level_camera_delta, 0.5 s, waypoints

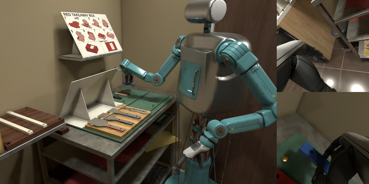R -77 492 1627, -6 100 4, 45 -1 89, 11, tips 17 28 107, 18 64 108, 7 44 63. L 238 628 759, 0 100 0, 96 0 26, 96, tips 15 12 123, 21 -106 124, 4 -106 125. Base. Camera 1432, 0 32 95, 100 0 0

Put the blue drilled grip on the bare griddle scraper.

R506494408498434493489t501507497i501492497m500500500 L500500500 B500500500
